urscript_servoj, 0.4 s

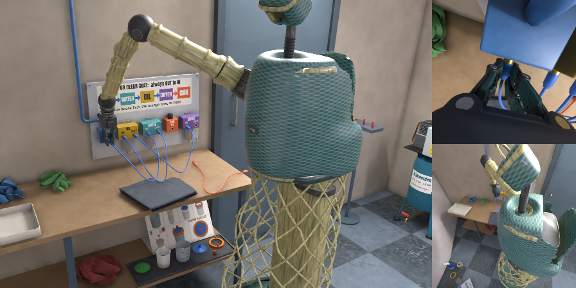R joints 124 26 -42 95 36 -30 16, 543 -781 1003, -2 -11 -99, -100 2 1, 15. Torso joints 824. Base. Camera 1126 1183 1774, -50 -78 -36, -85 53 3
servoj([2.1662, 0.4496, -0.7335, 1.6508, 0.6243, -0.5153, 0.2847])
rq_move(220)
set_torso([0.824])
set_base([0.000, 0.000, 0.0000])

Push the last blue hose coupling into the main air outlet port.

servoj([2.1559, 0.4615, -0.7397, 1.6293, 0.6213, -0.5015, 0.2803])
rq_move(255)
set_base([0.000, 0.000, -0.0006])
